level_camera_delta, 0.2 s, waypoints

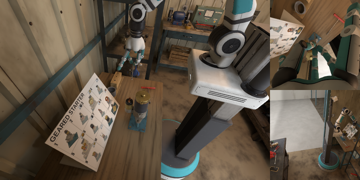R 24 380 616, 0 100 1, 91 0 -41, 6, tips 0 -10 146, 107 -35 135, 7 9 147, -6 9 146, -107 -35 134. Camera 1498, 6 70 72, 100 -8 0

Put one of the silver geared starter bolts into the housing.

R529481456500488499494t500512493i500500500m493491494r506492494l500500501
